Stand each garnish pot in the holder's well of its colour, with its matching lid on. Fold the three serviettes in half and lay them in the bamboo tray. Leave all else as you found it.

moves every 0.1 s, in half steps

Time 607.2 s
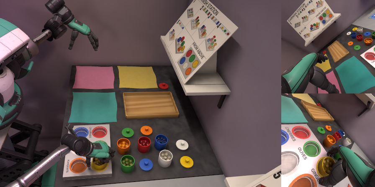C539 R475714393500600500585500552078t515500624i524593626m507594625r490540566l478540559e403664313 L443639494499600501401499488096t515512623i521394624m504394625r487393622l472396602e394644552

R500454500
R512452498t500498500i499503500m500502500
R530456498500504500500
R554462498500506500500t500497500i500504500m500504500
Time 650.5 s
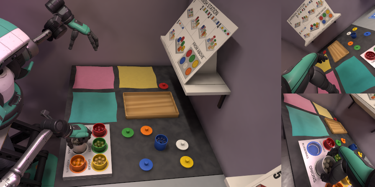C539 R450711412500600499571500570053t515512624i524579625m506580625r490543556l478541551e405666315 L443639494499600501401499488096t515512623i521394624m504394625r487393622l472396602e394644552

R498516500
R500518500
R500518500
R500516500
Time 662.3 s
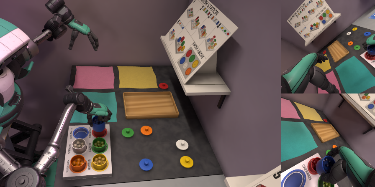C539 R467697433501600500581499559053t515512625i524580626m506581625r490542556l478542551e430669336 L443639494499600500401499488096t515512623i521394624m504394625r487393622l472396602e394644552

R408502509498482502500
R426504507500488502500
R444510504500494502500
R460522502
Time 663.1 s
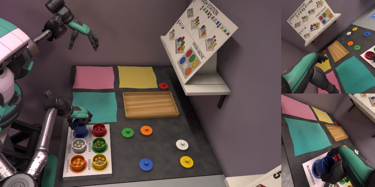C539 R447706434500600500575500566053t515512625i524580626m506581625r490542556l478542551e427673333 L443639494499600501401499488096t515512623i521394624m504394625r487393622l472396602e394644552

R498518500
hold
R500502500
Rt500515498i500493499m500492498r500501500
hold
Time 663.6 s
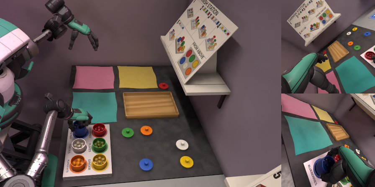C539 R447709434500600500575500566053t515512625i524580626m506581625r490542556l478542551e426674333 L443639494499600501401499488096t515512623i521394624m504394625r487393622l472396602e394644552

hold
R500504498
R500508498
R500512498
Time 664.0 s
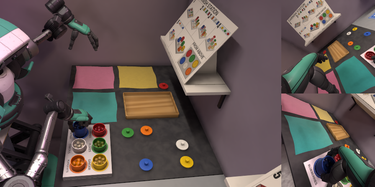C539 R447710434500600500575500566053t515512624i524580625m506580625r490543556l478542551e426674333 L443639494499600501401499488096t515512623i521394624m504394625r487393622l472396602e394644552

R500514500
R500516500
R498516500
R498516500
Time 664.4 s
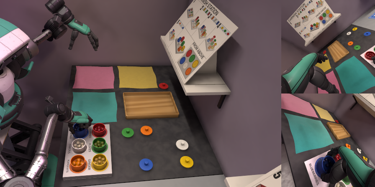C539 R447713434500600500575500566053t515512624i524580625m506581625r490543556l478542551e425676332 L443639494499600501401499488096t515512623i521394624m504394625r487393622l472396602e394644552

R498516500
R500510500
R500504500
hold
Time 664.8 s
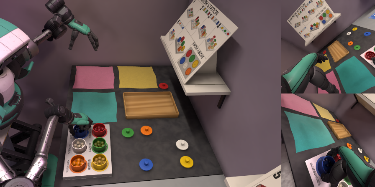C539 R447716434500600500575500566053t514512624i524580625m506581625r490543556l478542551e425677332 L443639494499600501401499488096t515512623i521394624m504394625r487393622l472396602e394644552

hold
Rt501512499i499494500m500494499
Rt500504500i500498500m500498500
Rt500499500i500501500m500501500
Rt500499500i500501500m500501500
Rt500498500i500502500m500502500
Rt500498500i500502500m500502500
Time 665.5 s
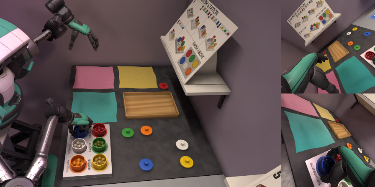C539 R447716434500600500575500566057t514510624i524582626m506583625r490543556l478542551e424677332 L443639494499600501401499488096t515512623i521394624m504394625r487393622l472396602e394644552

Rt500495500i500506500m500505500r500499501l500499501
Rt500493500i500508500m500507500r500498504
Rt501495500r500499503l501498505
Rr500499507l500499503
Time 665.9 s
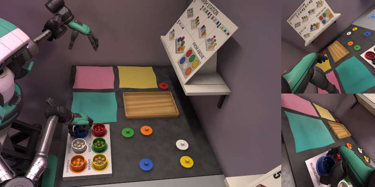C539 R447716434500600500575500566070t514504625i524589626m506589625r490541559l478541553e425677332 L443639494499600501401499488096t515512623i521394624m504394625r487393622l472396602e394644552

Ri499501500r500499505l501499506
Rr500499505
Rl501499504
Rr500500502
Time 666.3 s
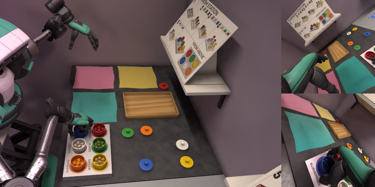C539 R447716434500600500575500566072t515503624i523590626m506590625r490540565l479539559e425677332 L443639494499600501401499488096t515512623i521394624m504394625r487393622l472396602e394644552

hold
R500498500
R500484500
R500468500
R500456500
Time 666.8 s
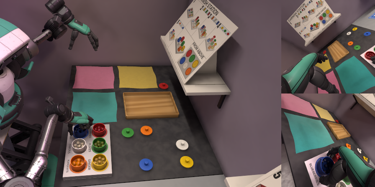C539 R447712434500600500575500566072t515503624i523590626m506590625r490540566l479539559e425675333 L443639494499600501401499488096t515512623i521394624m504394625r487393622l472396602e394644552

R502452500t500502500i500498500m500499500
R519454503500502500500t500504500i500499500m500498500
R539462506500504500500t500502500i500499500
R566472509500508500500m500499500
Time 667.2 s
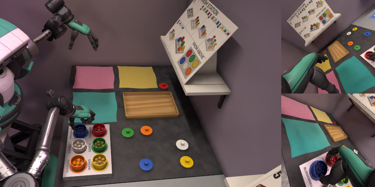C539 R451703435500600500576500565068t515506624i523589626m506589625r490540566l479539559e428672334 L443638494499600501401499488096t515512623i521394624m504394625r487393622l472396602e394644552

R585478512500510500500t500505500i500497500m500497500r500500499l500500499
R587488512500512500500t500502500i500499500m500498500r499500500l500500501
R579496513500512500500t500504500i500496500m500495500
R574502511500510498500t500503500i500496500m500495500l500500501
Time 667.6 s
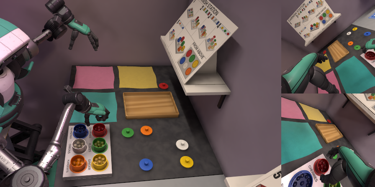C539 R468701437499600500581501559063t515509624i523587626m506586625r490540566l479539560e433671341 L443639494499600501401499488096t515512623i521394624m504394625r487393622l472396602e394644552

R574504511500510498500t500504500i500496500m500495500
R574508510500512500500t500504500i500496500r501500500
R572508510500512500500t500501500i500499500
R568510510500510498500t500506500i500497500m500497500r500500498l500500498
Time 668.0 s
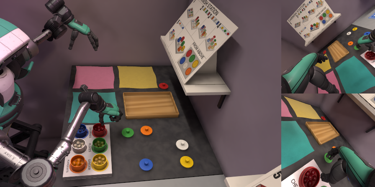C539 R483702440499600499585501553054t516513625i523582626m506581625r490540566l479539560e436671347 L443639494499600501401499488096t515512623i521394624m504394625r487393622l472396602e394644552

R564510509502508498500t499503500i500496500m500496500r499500500l500500499
R556512508502508498500t499504500i500495500r500500501
R548514507500506498500t500501500i500499500m500499500r500500501
R541520506500506498500t500507499i500497499m500497499r500500499
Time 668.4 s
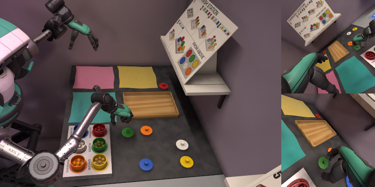C539 R495704442499600500588501548046t515517625i523578626m506577625r490540566l478539559e439671353 L443639494499600501401499488096t515512623i521394624m504394625r487393622l472396602e394644552

R537526505500506498500t500503500i500495500m500496500r500500499l501500501
R531532504t500502500i500498500m500498500l501500500
R527534502t500506499i500496500m500496500r500501498l500501498
R520530501500502500500t500501500m500498500r500500501l500500501
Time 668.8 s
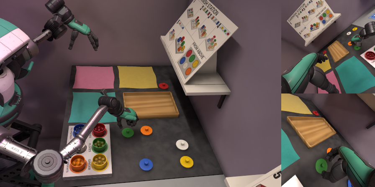C539 R502711442500600499589501546038t515521624i523575625m506574625r490540565l479539559e440673357 L443639494499600501401499488096t515512623i521394624m504394625r487393622l472396602e394644552

R512522502t500503500r500500501l500500501
R504512501502502498500t500498500
Rt500499500
hold
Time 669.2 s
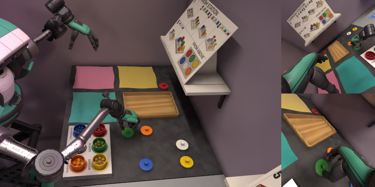C539 R504714443500600500589500545035t515522624i523572625m506573625r490540566l479539560e440674358 L443639494499600501401499488096t515512623i521394624m504394625r487393622l472396602e394644552

hold
R500510500t500501500
R498522502t501506500i500498500m500497500r500500499l500500499
R498526502t500500501i500501500m501500500r500500501l501500500
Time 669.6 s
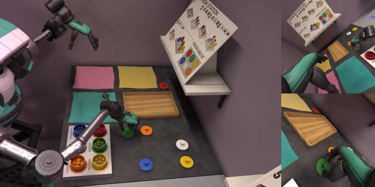C539 R504717443500600500589500545031t515525624i523572625m506571625r490540566l479539559e440675358 L443639494499600501401499488096t515512623i521394624m504394625r487393622l472396602e394644552

R500520502t500504500i500498500m500498500r500500499l500500499
R500516500t500499500m500498500r500500501l500500501
R498514500t500504499i500499500m500498500r500500499l500500501
Rt500508498i500497499m500496499r500500498l500500499
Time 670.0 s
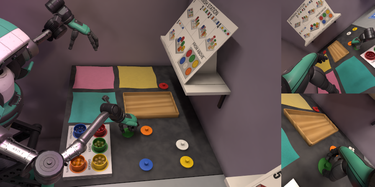C539 R504720443500600500589500545028t515526624i523570625m506569625r490540566l479539560e439677358 L443639494499600501401499488096t515512623i521394624m504394625r487393622l472396602e394644552

R500502500t500499500i500499500m501500500r500500501l501500500
Rm500500501r500500501
Rl500500501
Rm500501500
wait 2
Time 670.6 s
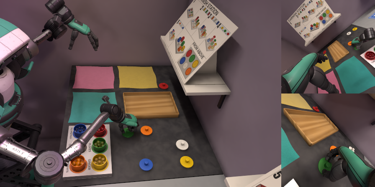C539 R504720443500600500589500545030t515525624i523570625m507569625r490540566l478539560e439677358 L443639494499600501401499488096t515512623i521394624m504394625r487393622l472396602e394644552

R498498500
hold
R500498500
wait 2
Rt500504500i500496500m500495500
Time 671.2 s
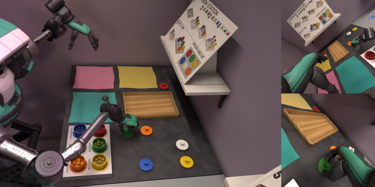C539 R504720443500600500589500545030t515525624i523569625m507570625r490540566l478539560e439677358 L443639494499600501401499488096t515512623i521394624m504394625r487393622l472396602e394644552

hold
Rt500504500i500496500m500495500
Rt500504500i500496500m500495500
Ri500496500m500495500
